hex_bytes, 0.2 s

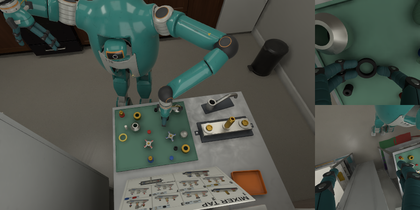R -484 489 572, 0 100 0, 99 0 -13, 126, tips 0 -75 146, 12 74 147, -12 74 147. L 30 870 424, 0 100 0, -13 0 -99, 36, tips 0 26 129, 12 -27 130, -12 -27 130. Base. Camera 877, -1 86 50, 100 1 0

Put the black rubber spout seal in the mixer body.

80080080080080080000080080080080080080080080080080B7FD796800800800D6D8007F480280080F7FB8008217F3800800800
